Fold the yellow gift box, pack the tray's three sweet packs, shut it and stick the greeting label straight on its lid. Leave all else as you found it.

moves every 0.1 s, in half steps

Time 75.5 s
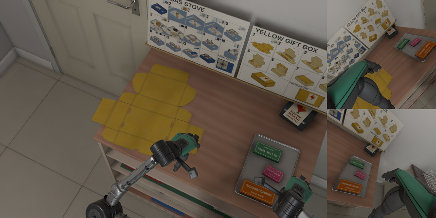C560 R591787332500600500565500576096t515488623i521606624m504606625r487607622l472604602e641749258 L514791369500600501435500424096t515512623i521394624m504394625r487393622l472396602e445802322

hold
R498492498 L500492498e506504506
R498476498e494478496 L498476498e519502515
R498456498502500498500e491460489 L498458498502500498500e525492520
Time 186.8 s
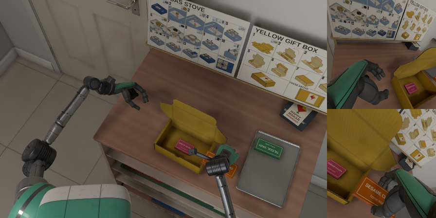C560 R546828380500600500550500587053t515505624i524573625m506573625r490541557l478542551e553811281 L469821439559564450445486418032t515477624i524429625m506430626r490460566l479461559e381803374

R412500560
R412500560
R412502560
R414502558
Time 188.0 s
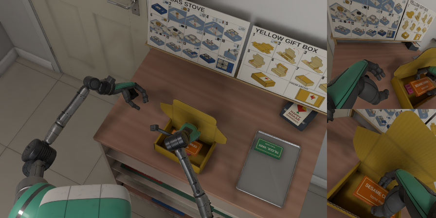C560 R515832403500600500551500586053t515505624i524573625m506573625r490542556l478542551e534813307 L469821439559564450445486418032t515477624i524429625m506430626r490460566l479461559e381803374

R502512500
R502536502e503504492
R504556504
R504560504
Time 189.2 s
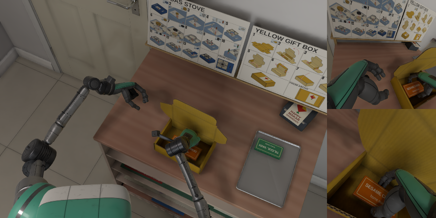C560 R515847404500600500551500586058t515502624i524576625m506576625r490542556l478542551e533816304 L469821439559564450445486418032t515477624i524429625m506430626r490460566l479461559e381803374

Rt500496500i500509500m500509500r500500503l501498502
Rt500498500i500511500m500511500r500499504l500499503
R498476496t500503500i500506500m500506500r500499503l500498505
R497434490t500506500m500503500r500498503
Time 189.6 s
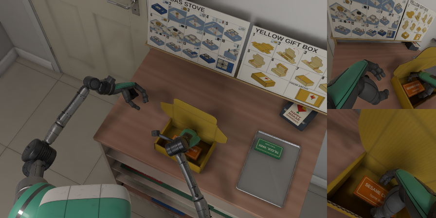C560 R515844404500600500551500586068t515501624i524585625m506585625r490541560l478540555e533816304 L469821439559564450445486418032t515477624i524429625m506430626r490460566l479461559e381803374

R510410477t500506500r500498503l501499504
R533416460t500505500m500499500r500499503
R560444444t500505500m500499500
R579472435r500500502l500500501e556494440
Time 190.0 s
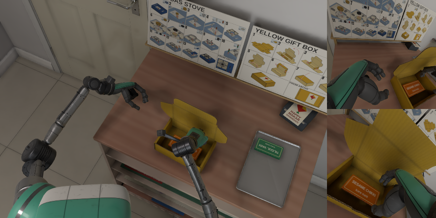C560 R523830395500600501551500586061t515508624i524585625m506584625r490540563l479539558e539814301 L469821439559563450445486418032t515477624i524429625m506430626r490460566l479461559e381803374

R587494430t500502500r500500502l500500501e559496424
R589498430498498500500
R591500432r500501501
R593498438500498500500r500501501
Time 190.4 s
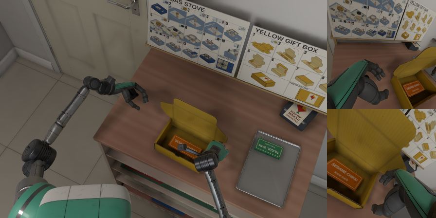C560 R542829381500600500550500586060t515509624i524585625m506584625r490540565l479539559e550812285 L469821439559564450445486418032t515477624i524429625m506430626r490460566l479461559e381803374

R595500457500498500500
R601500485
R605502515500498500500
R604504537500498500500
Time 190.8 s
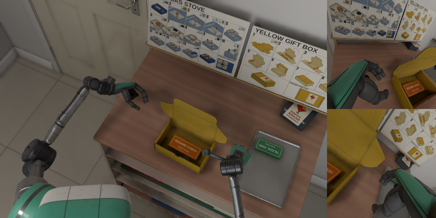C560 R562830379500600500549500587060t515509624i524585625m506584625r490540566l479539559e556809276 L469821439559564450445486418032t515477624i524429625m506430626r490460566l479461559e381803374

R601506549500498500500
R598504555500498500500
R598504555
R597504553500498498500
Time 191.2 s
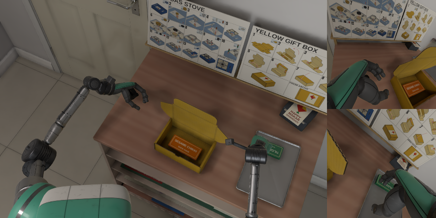C560 R583831390499600499548501588060t515509624i524585625m506584625r490540566l479539559e556804286 L469821439559564450445486418032t515477624i524429625m506430626r490460566l479461559e381803374

R597506553
R596508555502498498500
R587524550502498498500
R567550541
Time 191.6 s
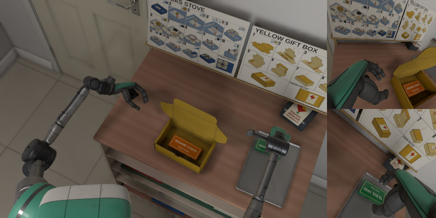C560 R601835400499600500546501589060t515509624i524585625m506584625r490540566l479539559e553795302 L469821439559564450445486418032t515477624i524429625m506430626r490460566l479461559e381803374

R540554525500498498500
R517532511
R504508504
hold
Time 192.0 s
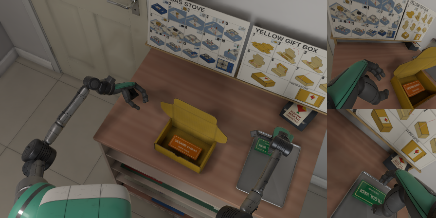C560 R605840402499600500546501589060t515509624i524585625m506584625r490540566l479539559e550789310 L469821439559564450445486418032t515477624i524429625m506430626r490460566l479461559e381803374

hold
R494522500t500497500i500502500m500503500
R488542499500498498500
R488548499t500498500i500502500
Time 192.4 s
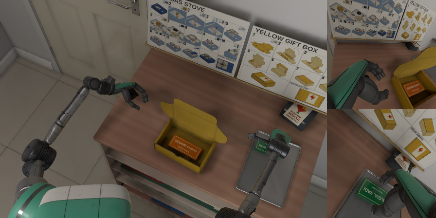C560 R604846402500600500545500589064t515507624i524586625m506587625r490540566l479539559e549791309 L469821439559564450445486418032t515477624i524429625m506430626r490460566l479461559e381803374

R496536500
R500524500
R500514500t500503500i500497500m500497500
R500506500t500506500i500495500m500495500
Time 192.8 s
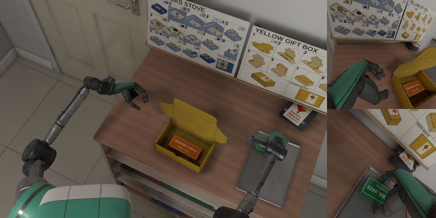C560 R604851402500600500545500589062t515508624i524585625m506586625r490540566l479539559e548792311 L469821439559564450445486418032t515477624i524429625m506430626r490460566l479461559e381803374

R500504500i500495500m500495500
Rt500505500i500495500m500495500
Rt500504500i500495500m500495500
Rt500504500i500495500m500495500
Rt500499500i499500500m500499500
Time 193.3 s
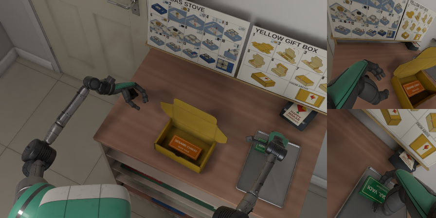C560 R604851403500600500545500589052t515512624i524580625m506580625r490540566l479539559e547792311 L469821439559564450445486418032t515477624i524429625m506430626r490460566l479461559e381803374

Rt500505500i499498500m500499500
Rt501510499i499497500m500497499r500500497l500500498
Rt501513499i500495500m500495499l501500497
Rr500500497
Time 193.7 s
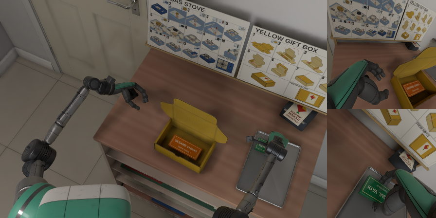C560 R603851402500600500545500589051t515514624i523580625m506580625r490540564l479539557e547792311 L469821439559564450445486418032t515477624i524429625m506430626r490460566l479461559e381803374

R500498498t500512499i500493499m500494499r500500497l501501498
R500482498m500493499r500500497l501500498
R498460498r500500497l500500498
R492426497r500500497l500500498
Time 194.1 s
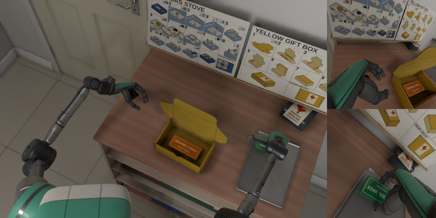C560 R604848402500600500545500589050t515514625i524579625m507579625r490540560l479540555e549793309 L469821439559564450445486418032t515477624i524429625m506430626r490460566l479461559e381803374

R481408491
R456422477500502502500m500494499r500501498l500501498e530524442
R430452463500504502500e527540426
R409480452
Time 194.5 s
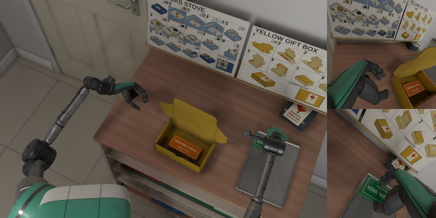C560 R595833398500600500546500589050t515514625i524579625m507579625r490541558l479541552e554798298 L469821439559563450445486418032t515477624i524429625m506430626r490460566l479461559e381803374

R401486449500502500500t501512499r499501499l500501499
R399490447500502502500
R399488447500504502500
R399488447498504502500r500501499
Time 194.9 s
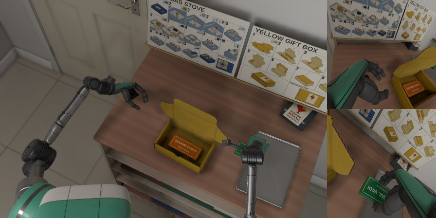C560 R576830387501600501548499588050t515514625i524579625m507579625r490542557l478542552e556806284 L469821439559563450445486418032t515477624i524429625m506430626r490460566l479461559e381803374

R397490449
R397492459498502502500
R394492473498504502500
R394494503
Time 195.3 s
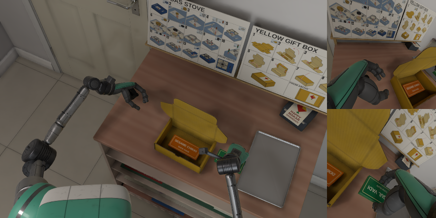C560 R555829379501600500550499586050t515514625i524579625m507579625r490542556l478542551e555810278 L469821439559564450445486418032t515477624i524429625m506430626r490460566l479461559e381803374

R395498533
R400500555e463510574
R405500562e458504579
R407500564e452502579
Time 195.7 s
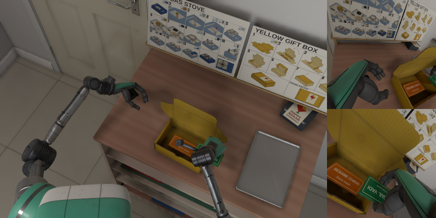C560 R535828388500600500551500586050t515514625i524579625m507579625r490542556l478542551e548812291 L469821439559564450445486418032t515477624i524429625m506430626r490460566l479461559e381803374

R407502564e447500576
R415510562e447498568
R428522561502500500500e450498557
R453522543t502513498m499495499r500501499
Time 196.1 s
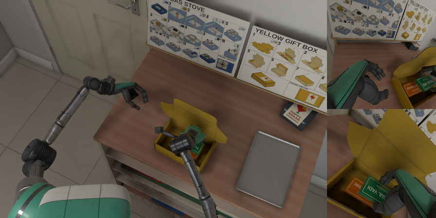C560 R517831401500600499551501586050t515514625i524579625m507579625r490542556l478542551e537812305 L469821439559564450445486418032t515477624i524429625m506430626r490460566l479461559e381803374

hold
R498500502
hold
hold
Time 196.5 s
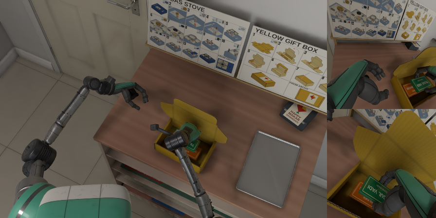C560 R515832403500600500551500586050t516514624i524579625m506579625r490543556l478542551e535812307 L469821439559564450445486418032t515477624i524429625m506430626r490460566l479461559e381803374

hold
R504536504
R505568508
R506566506
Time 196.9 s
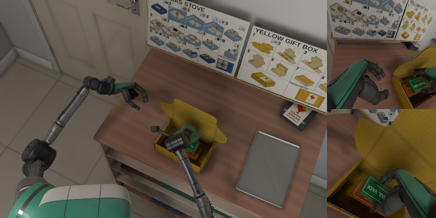C560 R515839404500600500551500586050t516514624i524579625m506579625r490543556l478542551e534814306 L469821439559564450445486418032t515477624i524429625m506430626r490460566l479461559e381803374

R502536502t500509499i500495500m500496499
R500514500t500503500i500498500m500499500
R500506498t500499500i500501500m500501500
Rt500499500i500501500m500501500
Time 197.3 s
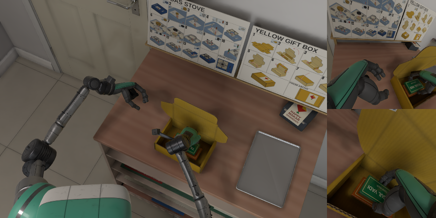C560 R516844404500600500551500586052t516513624i524580625m506580625r490543556l478542551e534815305 L469821439559564450445486418032t515477624i524429625m506430626r490460566l479461559e381803374

R500500500t500499500i500502500m500502500
Rt500498500i500502500m500502500
Rt500496500i500504500m500505500r500499501l500499501
Rm500505500r500499502l500498504
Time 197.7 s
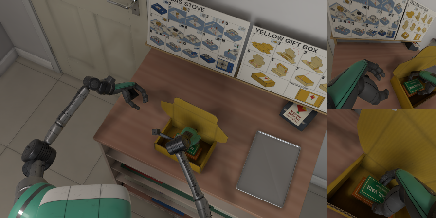C560 R516844404500600500551500586057t516510624i524583625m506582625r490543556l478541551e533815305 L469821439559564450445486418032t515477624i524429625m506430626r490460566l479461559e381803374

R500496500m500505500r500498506l500499503
R498476498r500499504l501498503
R498450496t499500500r500497504l501499504
R499436486r500498503
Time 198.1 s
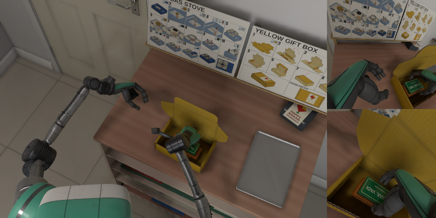C560 R515840404500600500551500586063t515508624i524585625m506587625r490540561l479539556e534814306 L469821439559564450445486418032t515477624i524429625m506430626r490460566l479461559e381803374

R504438472t500502500i500498500m500499500r500500505l500500504
R527452458502500500500t500507500i500492500m500493500 L510498503512496503500
R556466446504500498500t500512500i500488500m500488500e550498449 L520498507526492508500
R576476439512502497500t500511500i500488500m500488500e559500426 L527498510535488510500
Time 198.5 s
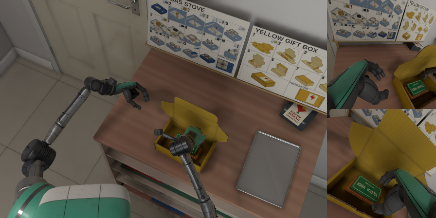C560 R521829397500600502551498586049t515514625i524577625m506581626r490540566l478539560e540813301 L471821440558569457447491416032t515477624i524429625m506430626r490460566l479461559e381803374

R582478440518502495500t500509500i500495500m500493500 L527498512537488511500
R582482442522502496500t500503500i500497500m500495500 L527500512537488511500
R584486446524502494500t500503500m500496500 L527500512535486508500
R588490452524502494500t500506499i499495500m500495499r500500499l501500499 L527502512535486508500
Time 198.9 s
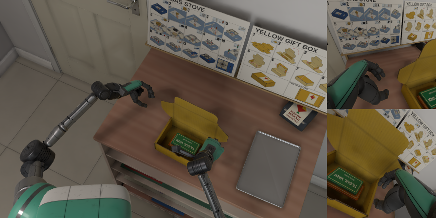C560 R538826385504598517552483584034t515522625i524571625m506572626r490540566l478539560e551814281 L476821444555581481454510412032t515477624i524429625m506430626r490460566l479461559e380804373

R591492460524502494500t500501500i499500500m500499500r499500500l501500500 L527502512537488511500
R589490488524502494500i500501500r499500500 L527500510537488511500
R583488522526502494500r500500501 L529500510537488511500
R568488555526502494500 L529502512535486508500
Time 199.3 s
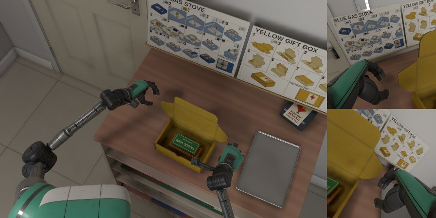C560 R556823383509593534552466579031t515524624i524570625m506570625r490540566l479539560e555811266 L482821447549587507460530414032t515477624i524429625m506430626r490460566l479461559e382806373

R553488576524502494500e489510537 L529504514535486508500
R542488587524504494500e484512555 L527502514537486511500
R540488587526504494500 L527502512537488511500
R526492560518502495500 L520500507526492506500
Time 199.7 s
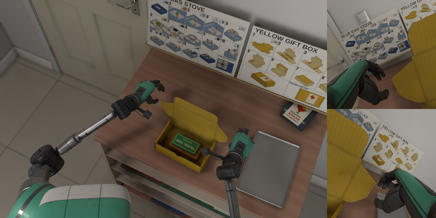C560 R566821400513586550552451570032t515523625i524570625m506570625r490540567l479539560e553813275 L487822450541585533464549420032t515477624i524429625m506430626r490460566l479461559e388810371

R510496527 L508502503512496503500
hold
hold
hold
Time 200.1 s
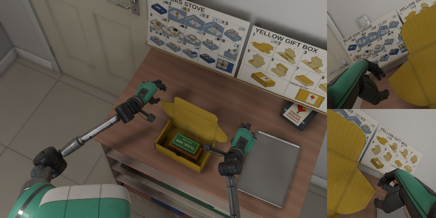C560 R568820403514584553551448569032t515523625i524570625m506570625r490540567l479539560e552813278 L488822451540583538465552423032t515477624i524429625m506430626r490460566l479461559e390811370

hold
hold
L498500502
hold
hold
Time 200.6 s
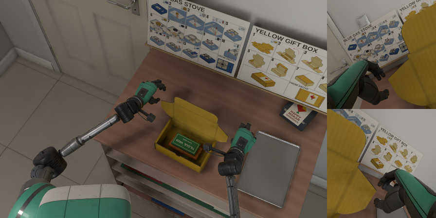C560 R568820403514584553551448568032t515523625i524570625m506570625r490540567l479539560e551814278 L488822451540583538465552422032t515477624i524429625m506430626r490460566l479461559e390811370

hold
R485500513 L519500491
R472500524500498500500 L535500482
R461498513 L530500468
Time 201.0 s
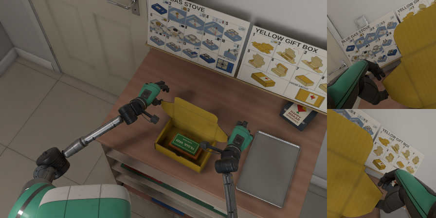C560 R564820406514584553551448569032t515523625i524570625m506570625r490540567l479539560e550814280 L493823449540583538465552423032t515477624i524429625m506430626r490460566l479461559e392812370

R459498491 L513500459500498500500
R449500480 L508498448
R443498484 L516498443
R440500496t503500500 L528500446t506501501
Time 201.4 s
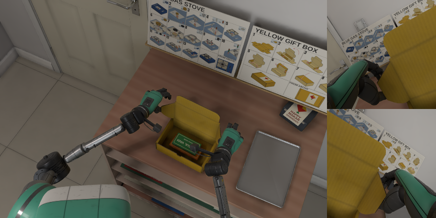C560 R554820403514584553551448569032t513523624i524570625m506570625r490540567l479539560e548817279 L494822439539583539465553422032t511477624i524429625m506430626r490460566l479461559e392815367

R446502502500500502500 L531502452496500500500
R456502505501500514500t503500500 L529502462487502491500t506500501
R466500506504498528500 L524500472477502482500t505499501
R473500510503496538500e495502508 L521500481469504480500t504499500
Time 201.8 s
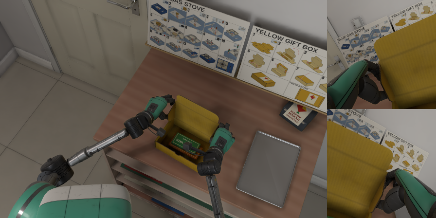C560 R546820404503584554556454569031t513524624i524571625m506570625r490540567l479539560e544820281 L500823432546584529468546417032t514477625i524429625m506430626r490460566l479461559e395818365

R479500513503494540500t503502500i500497500m500497500e499498508 L521500489467506480500t502497500i500503500m500502500
R485500515501494540500t503505499m500497499r500500499l500500499e501496510 L521500493465510480500t501493499i499502500m500503499
R487500515501492540500t504511498i499495499m500495498r500500497l500500497 L518502495465510480500t502486497i499506499m500506498r500500498l500500498
R491502513501490540500t505517496i499492498m500493497l501500497 L516502497465512480500t503480495i499508498m500508497r500500497e501488512
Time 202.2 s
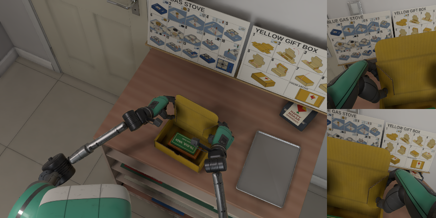C560 R542821407477581554563470572021t512530623i523566625m506566624r490540565l479539558e545819282 L504823430559581506468530410022t513470624i523433625m506433625r490460565l479461558e397817366

R495502512503488540500m500494498r500500497 L516502499467514480500t504482494i499508498m500508497l501500497e499486514
R495502510501486538500t503504499i500497499m500498500r500500497l501500497 L512502501467516482500t503489497i500507499m500508498r500500497
R497500508499484536500t502502500i500497499m500497500r500500497 L508502501469516482500t502497499i500504499m500505499r500500497l501499498
R500500506499484536500t501502500i500496499m500496499r500500497l500500498 L506502500471516484500i500503499m500504499l500500498
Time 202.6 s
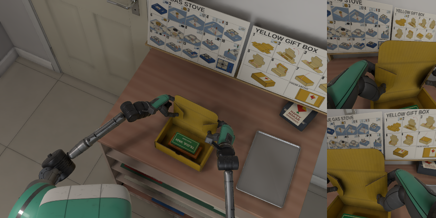C560 R540821409451571550561487578012t513535622i523562624m506562623r490540561l479539555e546818283 L506824429568571482462514409007t514460621i523439624m506439623r490460561l479460555e397814369

R500500504500484534500t502505499r500500497l500500498 L506502502473516484500t501497500i500504499m500504499r500500497l500500498
R500498504500490522500t502506499m500496499l500501498 L504498502483512489500t501495499m500505499l500500498
Rt502507499i499497500r500501498 Lt501496499i500502500m500502500r500499497l500499498
Rr500501498l500501499 Ll500499498
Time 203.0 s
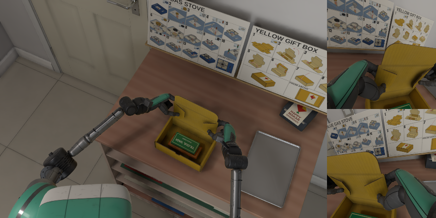C560 R540821409439564547557494582007t513538622i523560624m506560623r490540558l479540553e547817285 L507824430571564470456507410004t514460621i523441624m506441623r491459558l479460553e398813370

Rt502507498i500497500m500497499l500501499 Lt501495498m500502499r499499498
Rt502508497i500496499m500496499r499501499l500501499 Lt501494498i499503499m500504499r499499499l500499499
Rt502509497m500495499l500501499 Lt501493498l500499499
Rt502510496i499494498m499493498r500501499l500501499 Lt501497500r500499499
